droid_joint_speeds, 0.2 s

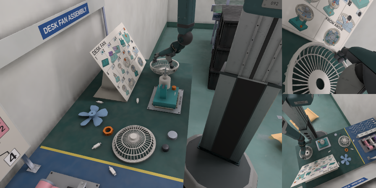R joints 106 85 100 -42 -3, -51 -447 48, -3 1 -100, -23 -97 0, 96, tips 14 -22 115, 21 124 111, 5 123 111. Torso joints 939. Base. Camera 819 -56 608, -65 -43 -63, -52 85 -4

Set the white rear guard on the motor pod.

[0.00, -0.14, 0.14, 0.00, 0.00, 0.00, 0.001, -0.018, -0.023, 0.000, 0.007, -0.006, -0.005, 0.012, -0.010, -0.001, 0.000, 0.000, 0.00]
